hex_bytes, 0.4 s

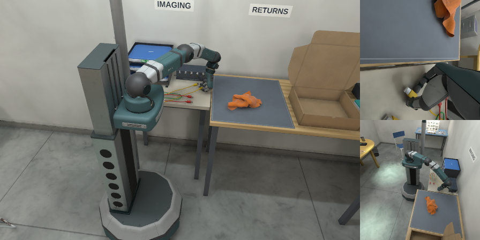R 168 935 1451, -57 79 21, 31 44 -84, 10, tips 19 15 125, 20 41 116, 6 40 64. Base. Camera 1740, 1 64 77, 100 -2 0

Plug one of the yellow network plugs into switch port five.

7FD7FD804800800800FFF80C8A97D981F7FC808800800800800800800
